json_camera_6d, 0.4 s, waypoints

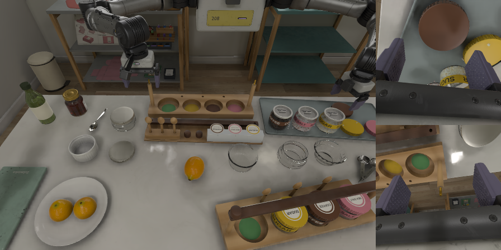R -156 -149 750, 0 68 74, -100 0 1, 94. L 626 -104 873, 0 67 74, 28 71 -65, 90. Base. Camera 646, -1 -68 -74
{"right": {"position": [-0.156, -0.149, 0.750], "rotation": [-0.011, 0.737, -0.676, -1.000, -0.005, 0.011], "gripper": 0.094}, "left": {"position": [0.626, -0.104, 0.873], "rotation": [0.959, -0.211, 0.187, 0.282, 0.708, -0.647], "gripper": 0.090}, "base": [0.000, 0.000, 0.000]}

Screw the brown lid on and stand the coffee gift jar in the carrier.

{"right": {"position": [-0.156, -0.148, 0.751], "rotation": [-0.011, 0.737, -0.675, -1.000, -0.005, 0.011], "gripper": 0.094}, "left": {"position": [0.640, -0.086, 0.890], "rotation": [0.772, -0.477, 0.421, 0.636, 0.566, -0.525], "gripper": 0.090}, "base": [0.000, 0.000, 0.000]}
